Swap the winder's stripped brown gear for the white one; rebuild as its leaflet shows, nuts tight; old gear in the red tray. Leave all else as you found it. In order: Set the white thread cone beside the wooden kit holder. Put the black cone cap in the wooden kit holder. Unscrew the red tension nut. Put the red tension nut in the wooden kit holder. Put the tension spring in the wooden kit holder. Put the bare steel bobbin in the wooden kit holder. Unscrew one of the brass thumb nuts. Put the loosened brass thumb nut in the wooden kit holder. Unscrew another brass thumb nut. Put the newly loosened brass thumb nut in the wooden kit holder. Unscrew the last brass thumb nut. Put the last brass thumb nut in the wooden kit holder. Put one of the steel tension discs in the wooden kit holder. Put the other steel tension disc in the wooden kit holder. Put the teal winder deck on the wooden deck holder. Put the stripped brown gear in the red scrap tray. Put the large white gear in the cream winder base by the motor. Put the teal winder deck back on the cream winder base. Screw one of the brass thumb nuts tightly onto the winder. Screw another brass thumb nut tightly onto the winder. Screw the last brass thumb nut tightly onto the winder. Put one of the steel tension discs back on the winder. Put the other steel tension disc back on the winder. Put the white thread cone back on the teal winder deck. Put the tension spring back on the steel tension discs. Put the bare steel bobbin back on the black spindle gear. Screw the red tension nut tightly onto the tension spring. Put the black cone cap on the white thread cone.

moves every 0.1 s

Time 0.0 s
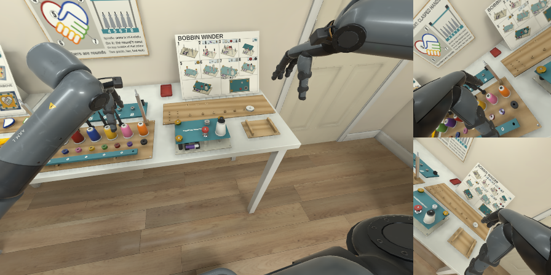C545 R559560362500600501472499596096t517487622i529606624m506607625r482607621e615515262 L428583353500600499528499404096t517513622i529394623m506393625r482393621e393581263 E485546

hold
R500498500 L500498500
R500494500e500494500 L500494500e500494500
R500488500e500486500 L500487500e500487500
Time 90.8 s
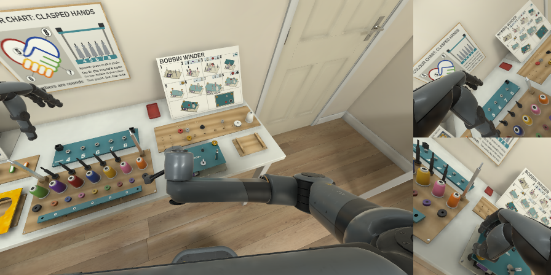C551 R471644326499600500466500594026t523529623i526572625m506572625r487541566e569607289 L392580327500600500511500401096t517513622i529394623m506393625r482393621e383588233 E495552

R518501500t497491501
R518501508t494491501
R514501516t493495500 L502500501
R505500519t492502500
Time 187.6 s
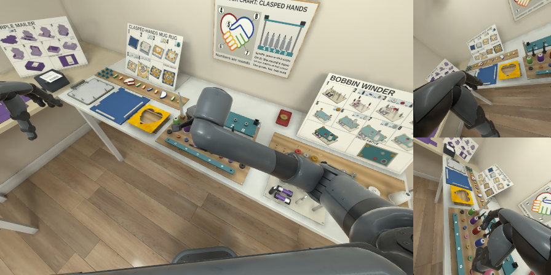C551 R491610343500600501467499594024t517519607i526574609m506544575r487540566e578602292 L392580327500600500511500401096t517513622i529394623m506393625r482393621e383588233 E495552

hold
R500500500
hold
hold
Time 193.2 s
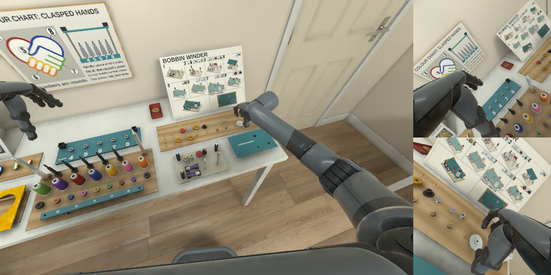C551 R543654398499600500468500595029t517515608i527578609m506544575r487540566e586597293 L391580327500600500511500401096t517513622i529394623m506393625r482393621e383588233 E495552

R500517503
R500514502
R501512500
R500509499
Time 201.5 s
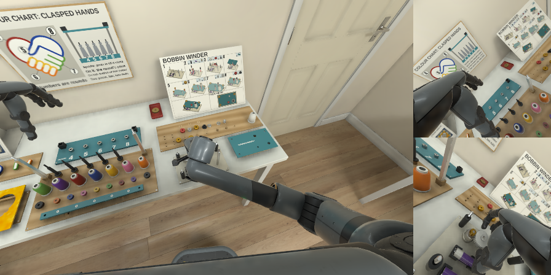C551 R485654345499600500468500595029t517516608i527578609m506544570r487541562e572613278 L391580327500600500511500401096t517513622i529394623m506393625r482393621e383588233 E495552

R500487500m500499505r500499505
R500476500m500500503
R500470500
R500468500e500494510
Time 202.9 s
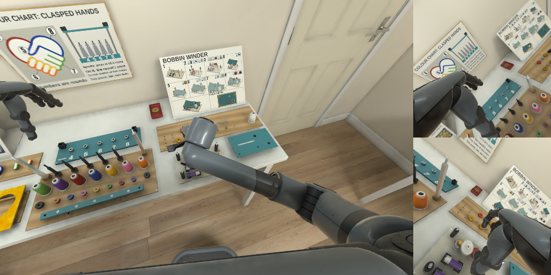C551 R485634345499600500468500595040t517510614i528587613m506546583r487540570e572610283 L391580327500600500511500401096t517513622i529394623m506393625r482393621e383588233 E495552

Rt499459498i504541494m500577528r495562545
Rt500464488i503528492m500574507r493587519
Rt501479487m500545492
hold
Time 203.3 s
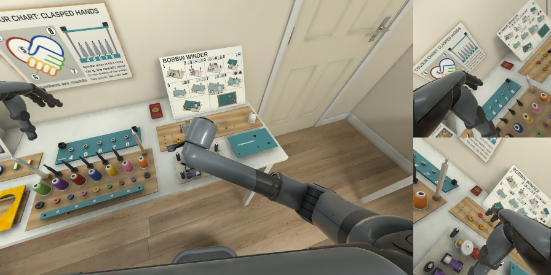C551 R485634345499600500468500595096t516466610i532628607m506627610r480622610e572610283 L391580327500600500511500401096t517513622i529394623m506393625r482393621e383588233 E495552

Rt500497496i500502499r499509494
Ri500501499
R501498500t500506505i500497503m500497503r500497503
R502485500t500505503i499494505m500495504r501495504
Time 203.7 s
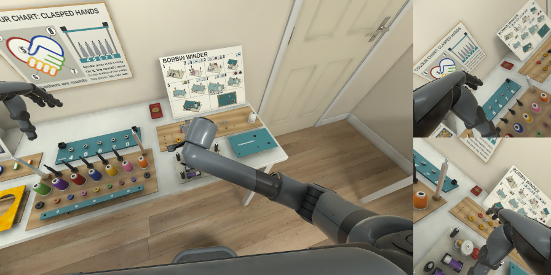C551 R485634345499600500467500595096t517464607i532629607m506630608r480630605e572610283 L391580327500600500511500401096t517513622i529394623m506393625r482393621e383588233 E495552

R506474502m500495504r501495504
R524479507t500502502i500496503m500496503r500496503
R543490513t500506505i500498501m500499500
R552497515t500501501i500499501m500498501
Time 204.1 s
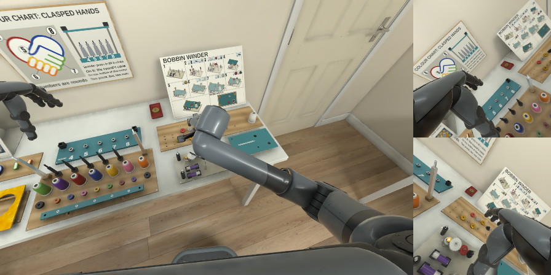C551 R495626348500600500467500595096t517470612i531623612m506625612r480624610e578609283 L392580327500600500511500401096t517513622i529394623m506393625r482393621e383588233 E495552

R554499515t500504502i500497501e537491487
R553500515t499510505i500494503m500496502
R552500516t500501500i500500501m500501500
R552500516t500503502i500499501m500499500
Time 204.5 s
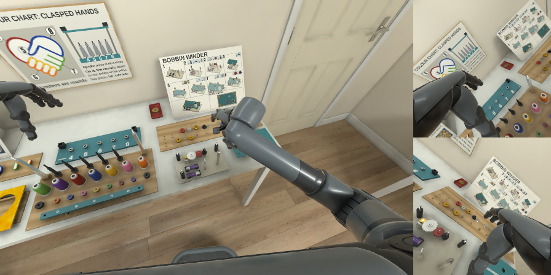C551 R518626355499600500467500595096t516477616i531619614m506623613r480623610e593605276 L391580327500600500511500401096t517513622i529394623m506393625r482393621e383588233 E495552

R553500515t500493497i500503498m500501500
R553501515i500502499
R551505515
R542519513
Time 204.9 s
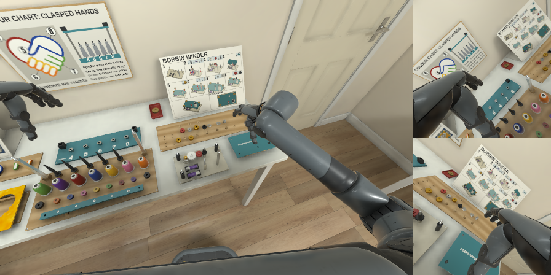C551 R541627362499600500467500594096t516470613i531623613m506624613r480623610e604600270 L391580327500600500511500401096t517513622i529394623m506393625r482393621e383588233 E495552

R531533510
R517536505
R505531501
R500518499
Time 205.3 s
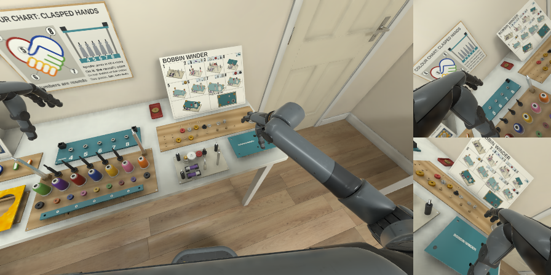C551 R550641365499600500467500595096t516470613i531623613m506624613r480623610e605601265 L391580327500600500511500401096t517513622i529394623m506393625r482393621e383588233 E495552

hold
R500500500
hold
hold
hold
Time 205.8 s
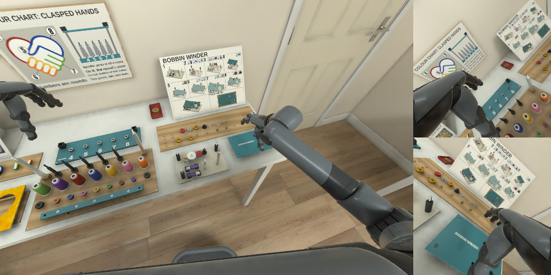C551 R550642365500600500468500595096t516470613i531623613m506624613r480623610e604602265 L391580327500600500511500401096t517513622i529394623m506393625r482393621e383588233 E495552

R500513500
R500525500
R500528500
R500524500
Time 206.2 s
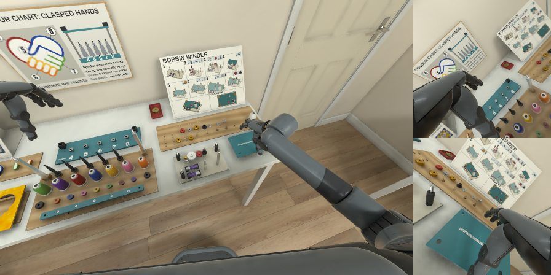C551 R550652365499600500468500595096t516470613i531623613m506624613r480623610e603604264 L391580327500600500511500401096t517513622i529394623m506393625r482393621e383588233 E495552

R500520499
R501515499
R500508500
R500502500
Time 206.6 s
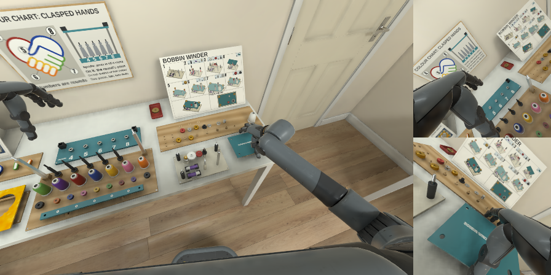C551 R550657365499600500468500595096t516470613i531623613m506624613r480623610e601605263 L391580327500600500511500401096t517513622i529394623m506393625r482393621e383588233 E495552

R500500500
hold
Rt500501502i500496503m500498502r500498502
Rt501505503i499494504m500496503r500496504
Rm500496504r500495504
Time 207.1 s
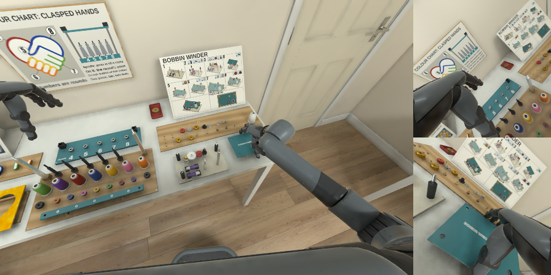C551 R550658365500600500468500595096t517473615i530618616m506621616r481621613e601605263 L391580327500600500511500401096t517513622i529394623m506393625r482393621e383588233 E495552

Rt500501500i500498501m500501500
Rt500503502i500497501m500500499
Rt500501500i500500501m500498501
Ri500499500m500498501
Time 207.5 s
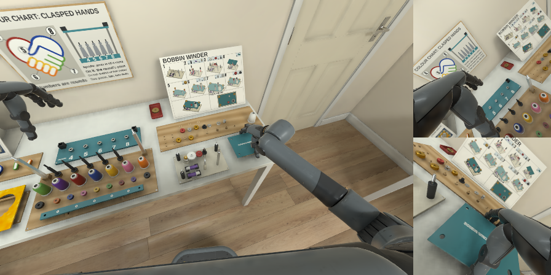C551 R550657365500600500468500595096t517476617i530617617m506620617r481618614e601605263 L391580327500600500511500401096t517513622i529394623m506393625r482393621e383588233 E495552

Rt499503501i500496502m500497502
Rt500501500i500499500m500501500
Rt500499500i500502500m500499501
Rt500498499i500503499
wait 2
Rt500505502i499493504m500495503r501495503
hold
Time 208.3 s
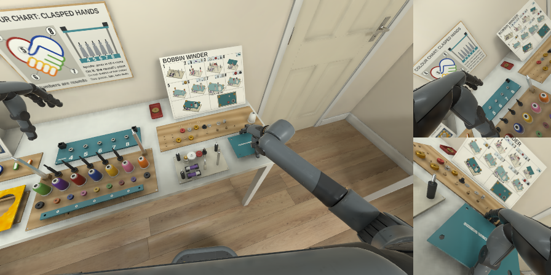C551 R550657365500600500468500595096t517477617i530616618m506617619r481617615e601605263 L391580327500600500511500401096t517513622i529394623m506393625r482393621e383588233 E495552

Rm500495503r501495503
Rt500499500i500499501m500501500r501495503
Rt500504501i500496501m500500499r501495503
Rt500510504i500492503m500498500
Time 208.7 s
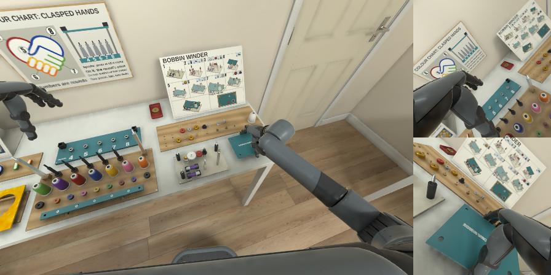C551 R550657365499600500468499595096t517479618i530613620m506614620r482611619e601605263 L391580327500600500511500401096t517513622i529394623m506393625r482393621e383588233 E495552

Rt500514505i500491503m500496501r500498501
Rr500497501
Rt500515504i499490504m500496502
hold
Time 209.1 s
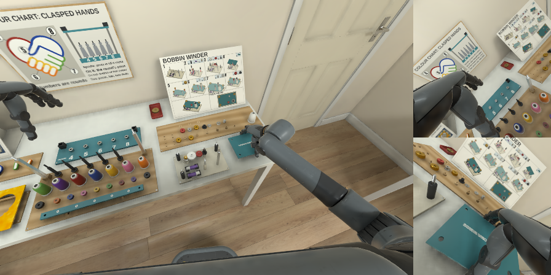C551 R550657365500600500468500595096t517482619i530612620m506610622r482611619e601605263 L391580327500600500511500401096t517513622i529394623m506393625r482393621e383588233 E495552

hold
Ri499488504r500496501
Rt500511503i499488504
hold
Rt500510503i499489504
Ri499488504
Ri499488504
R500500500i499489504
R500497500
R500495500
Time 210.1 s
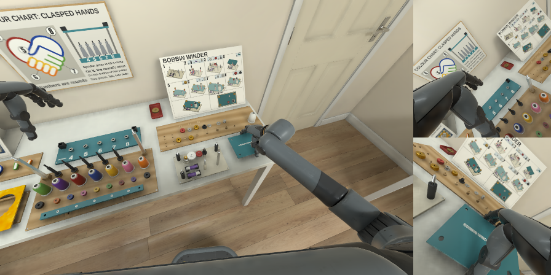C551 R550657365500600500468500595096t517482619i530612620m506610622r482611619e601605263 L391580327500600500511500401096t517513622i529394623m506393625r482393621e383588233 E495552

R500493500t500509502r500497501
R500494499
Rt499508502i500490504
R500498500i500490504r500496501
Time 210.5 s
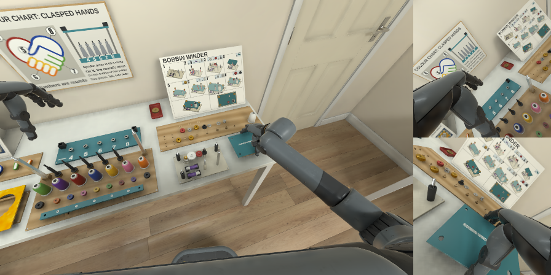C551 R550655365499600500468500595096t517483619i530613620m506610622r482611619e602605263 L391580327500600500511500401096t517513622i529394623m506393625r482393621e383588233 E495552

Ri500488504
Ri500490504
Rt499506501m500498500r500497501
hold
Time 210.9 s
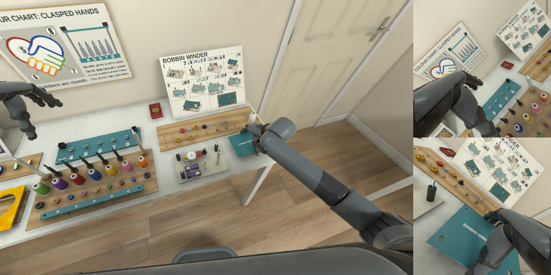C551 R550655365499600500468500595096t517483619i530613620m506610622r482611619e602605263 L391580327500600500511500401096t517513622i529394623m506393625r482393621e383588233 E495552

Rt498505501i500490503
Rt498506502i500489504
R500495500t499509503i500488505r500496501
R500486500t499511503i500488504m500497501
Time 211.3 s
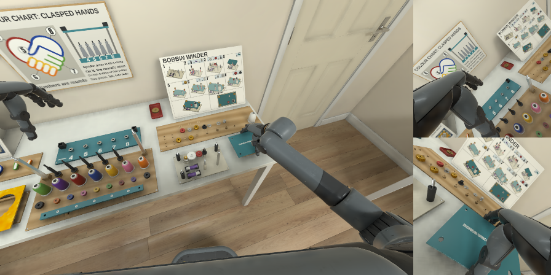C551 R550654365499600500468500595096t516482619i530613620m506610622r482611619e602605263 L391580327500600500511500401096t517513622i529394623m506393625r482393621e383588233 E495552

R500476500t500511503i500488504m500498501
R500468500t500509502i500490503r500498501
R499463499t500507502i500491503m500499500
R499461499t500506501i500491503r500497501
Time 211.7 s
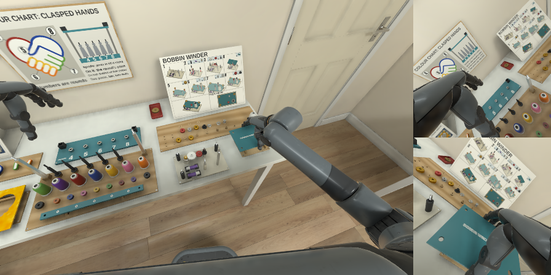C551 R550641365500600501468499595096t516483619i530613620m506610622r482612619e605602265 L391580327500600500511500401096t517513622i529394623m506393625r482393621e383588233 E495552

R494462498t500506502i500489504m500498500r500496502
R487464495t500509502i500488504m500497500r500495502e503491510
R478471490t500510503i500488505m500497501e499496510
R468481487i500488504r500495502e492503510
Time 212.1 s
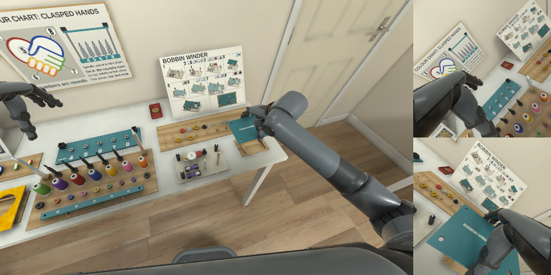C551 R544626362499600501468499595096t517483619i530612620m506610622r482611619e605599269 L391580327500600500511500401096t517513622i529394623m506393625r482393621e383588233 E495552

R461491484t499510503i500488504e487508510
R458497483500500501500t499509502i500489503e484509510
R457500482499500501500t499508502i500491503m500499500r500495502
R458500482t499507502i500491503
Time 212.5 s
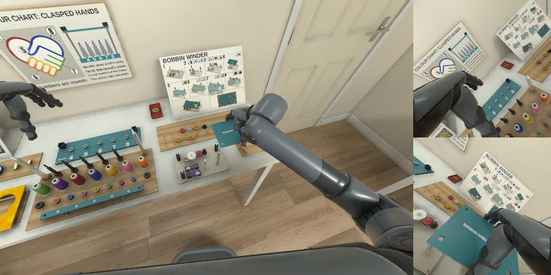C551 R527624355499600500468500595096t517482619i530612620m506610623r482611620e599603273 L392580327500600500511500401096t517513622i529394623m506393625r482393621e383588233 E495552

R458500483t499509502i500489504m500498500r500494502
R458500483500500501500i500488504m500497500r500493502
R458501482t499510503i500488505r500493502
R458501482i500488505m500497501r500493502
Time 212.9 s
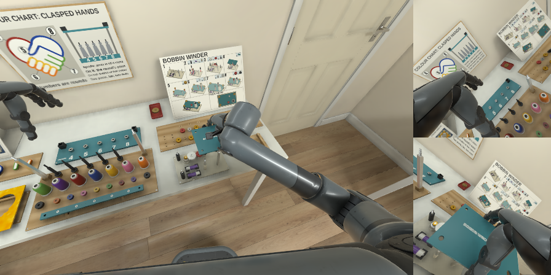C551 R508625347498600500468500595096t517483619i530612620m506609622r482611620e589607277 L392580327500600500511500401096t517513622i529394623m506393625r482393621e383588233 E495552

R459501483499500501500
R463502484t499509502i500489503m500498500r500495502
R472506488500499501500t499506502i500491503m500499500r500496501
R484512493t499504501i500493503m500501500r500496501
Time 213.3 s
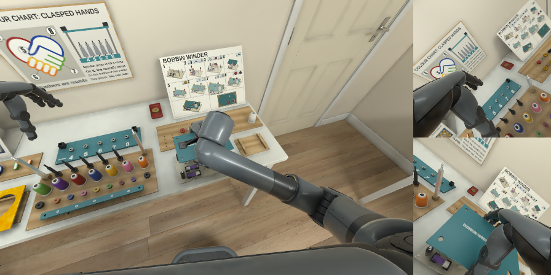C551 R492626340497600499468500595096t517482619i530612620m506609622r482610620e578610280 L392580327500600500511500401096t517513622i529394623m506393625r482393621e383588233 E495552

R493511497t499504501i500492503m500499500r500495502
R499506499t499506501i500491503m500499500r500496501
Rt499504501i500493503m500499500r500496501
Ri500493502r500496501
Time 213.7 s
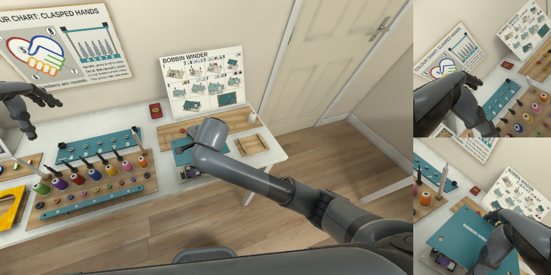C551 R490629339497600499468500595096t517481619i530612620m506610622r482610620e577611279 L391580327500600500511500401096t517513622i529394623m506393625r482393621e383588233 E495552

Rt499508502i500490503m500498500r500496501
Rt499509503i500490504r500496501
Rt499510503i500490504m500498501r500496501
Rt499511503i500489504r500496501
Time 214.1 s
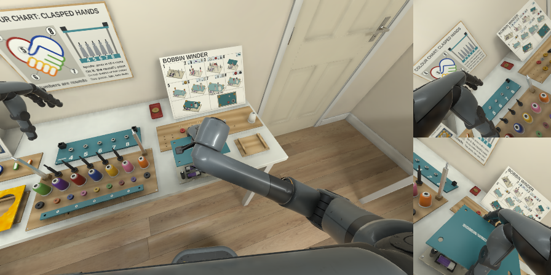C551 R491629339497600499467500595096t517481619i530612621m506609622r482610619e578611279 L391580327500600500511500401096t517513622i529394623m506393625r482393621e383588233 E495552

Rt499510503i500490504r500496501
R499502500500501499500t499506501i500491503r500497501
R499506501501501498500t499504501i500492503m500499500r499498501
R499509501501500498500t499503501i501493503r499498501
